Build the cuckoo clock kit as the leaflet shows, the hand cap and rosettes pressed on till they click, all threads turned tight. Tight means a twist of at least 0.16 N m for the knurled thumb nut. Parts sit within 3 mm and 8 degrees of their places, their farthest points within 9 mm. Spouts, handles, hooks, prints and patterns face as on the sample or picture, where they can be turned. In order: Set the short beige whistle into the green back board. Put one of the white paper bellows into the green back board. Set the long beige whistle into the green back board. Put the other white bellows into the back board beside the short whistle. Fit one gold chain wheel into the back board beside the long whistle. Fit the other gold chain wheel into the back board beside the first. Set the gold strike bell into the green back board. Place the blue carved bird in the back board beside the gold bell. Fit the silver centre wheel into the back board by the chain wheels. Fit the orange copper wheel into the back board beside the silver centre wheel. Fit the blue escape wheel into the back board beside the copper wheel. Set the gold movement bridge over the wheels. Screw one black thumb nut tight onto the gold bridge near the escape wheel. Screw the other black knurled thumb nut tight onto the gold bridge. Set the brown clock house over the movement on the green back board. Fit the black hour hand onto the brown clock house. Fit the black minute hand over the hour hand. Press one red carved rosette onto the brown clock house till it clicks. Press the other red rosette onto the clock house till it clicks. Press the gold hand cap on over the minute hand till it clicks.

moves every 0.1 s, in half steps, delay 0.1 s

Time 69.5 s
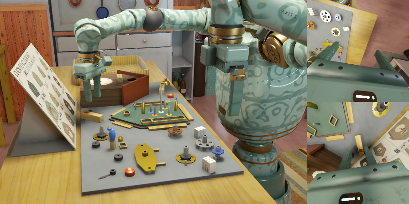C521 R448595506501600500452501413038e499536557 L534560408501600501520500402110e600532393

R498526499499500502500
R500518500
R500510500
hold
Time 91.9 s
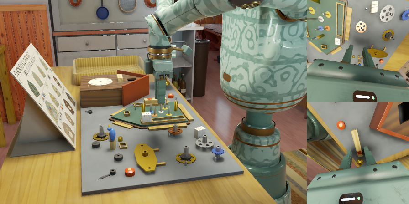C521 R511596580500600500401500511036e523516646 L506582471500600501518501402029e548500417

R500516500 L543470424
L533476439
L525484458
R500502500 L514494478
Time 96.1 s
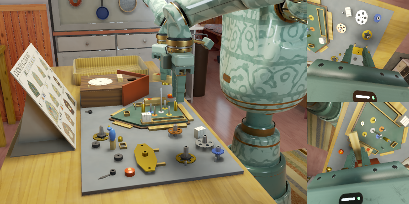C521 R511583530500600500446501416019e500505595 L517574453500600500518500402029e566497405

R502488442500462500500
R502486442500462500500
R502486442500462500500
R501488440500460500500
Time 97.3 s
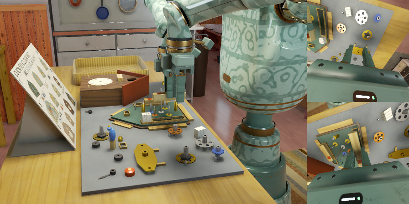C521 R511592496501600501519500402019e505513562 L517574453500600500518500402029e566497405

R500544503
R502526501
R502512501
R502506501
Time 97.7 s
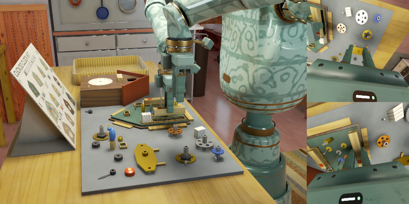C521 R511601496501600500519500402019e506517562 L517574453500600500518500402029e566497405

hold
R500502500
hold
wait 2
R500506500
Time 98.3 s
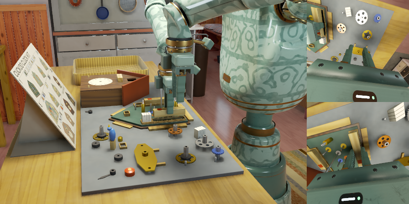C521 R511601496501600500518500402019e506517562 L517574453500600500518500402029e566497405

R497512500502498501500
R497516500
R499516502
R499516502
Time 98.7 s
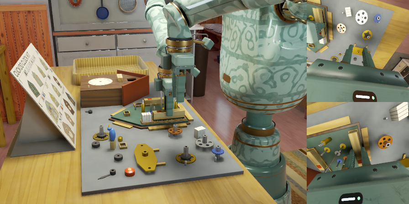C521 R511603496500600501519501402019e506518561 L517574453500600500518500402029e566497405

R500514500
R502514501
R502518501
R502522501
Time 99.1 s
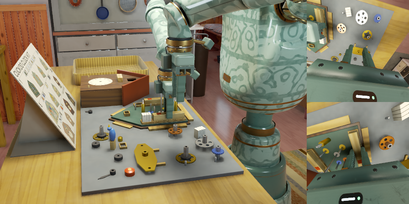C521 R511605496500600501519501402019e506520560 L517574453500600500518500402029e566497405

R500524500
R500526500
R502530501
hold
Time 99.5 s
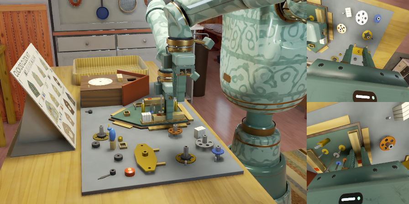C521 R511606496500600501519501402019e506520560 L517574453500600500518500402029e566497405

hold
R502516501
R502504501
R502500501
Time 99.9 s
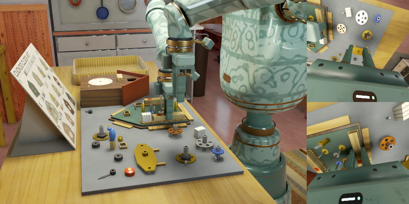C521 R511606496500600501519501402019e506520560 L517574453500600500518500402029e566497405

R502500501500500500510
hold
hold
hold
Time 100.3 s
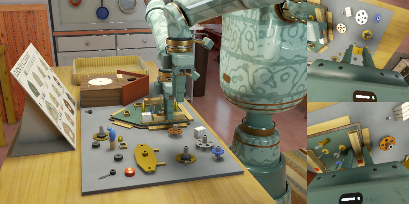C521 R511606497500600501519501402029e506520561 L517574453500600500518500402029e566497405

R500498500
R500478500
R499452502e494472510
R496424507500502500500
R497408519
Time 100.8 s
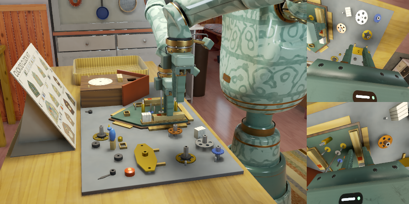C521 R511598497500600501519501402029e505514563 L517574453500600500518500402029e566497405

R490416549500508500500
R482440579501512498500 L503504503
R477466598501516498500 L512512513500494500500
R475482610501516498500 L525524526500488500504
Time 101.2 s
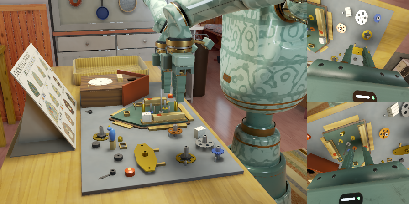C521 R508582508500600500513500401029e501503579 L517574453500600500518500402029e566497405

R475492613500516500500 L542536541500480500500
R475494613500518500500 L554548554500472500508
R475494613503518500500 L562554560502468501500
R475492613503518500500 L562556560502468501500
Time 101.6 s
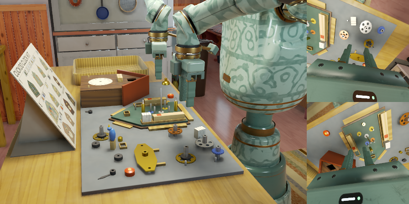C521 R503579532500600499500499400029e502500602 L526582462500600500534500406037e561499407

R475492613501516498500 L549558547501474498500
R475494613501516498500 L532560533501482498500
R475494613503518500500 L515550516e489544501
R475492613502518501500 L506536502e501542496
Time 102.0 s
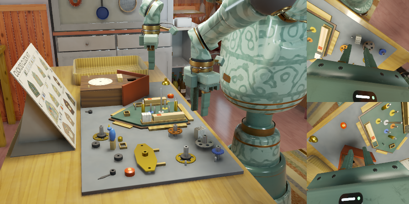C521 R497577555500600499488500401029e509498625 L536594471501600500550500413037e555507410

R475492613502518501500 L501522498
R475492613503516500500 L500514500
R475494613501516498500 L500510500
R476494608501516498500
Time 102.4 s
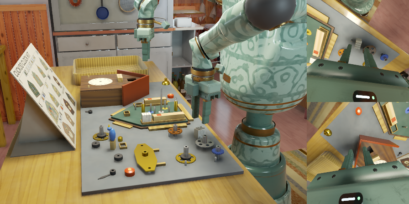C521 R492575578500600499476499403029e522499643 L536598471501600501550500413037e555511410

R482494587503514500500
R488498561503510500500
R494500532
R498502512 L500502500
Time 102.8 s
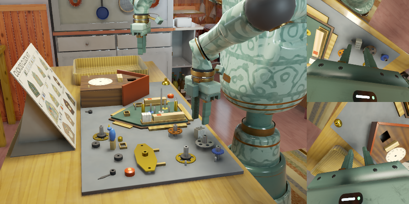C521 R489573594501600499468499405029e530500651 L536599471501600501550500413037e555511410

R499502502502502501500
hold
R502504501500500500500
hold
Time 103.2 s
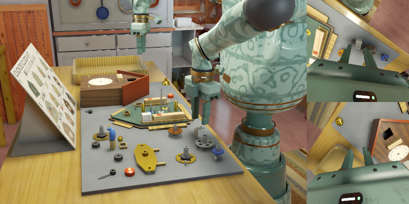C521 R489573595500600500467500406029e530500651 L536599471501600501550500413037e555511410

R500502500
L500504500
L503518500500498500500
L506530500
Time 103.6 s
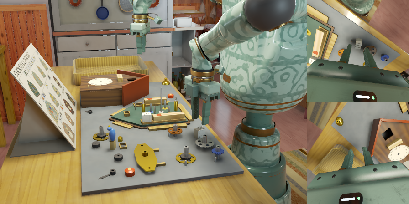C521 R489573595500600500467500405029e530500651 L536599471501600501550500413037e554511410

L503536500
L501534498
L500526500
L502516501
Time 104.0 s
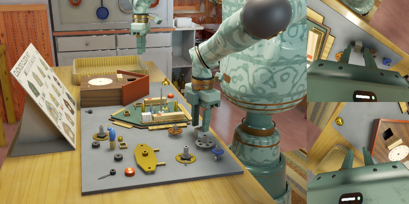C521 R489573595500600500467500405029e530500651 L536606471501600501550500414037e554516411

L500508500
L500506500
hold
hold
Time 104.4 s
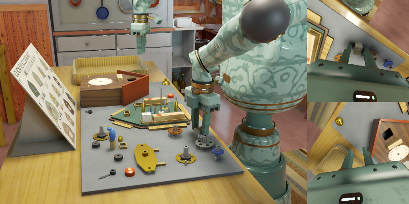C521 R489573595500600500467500405029e530500651 L536608471501600501550500414037e553517411

L501500498500500500480
hold
L500502500
hold
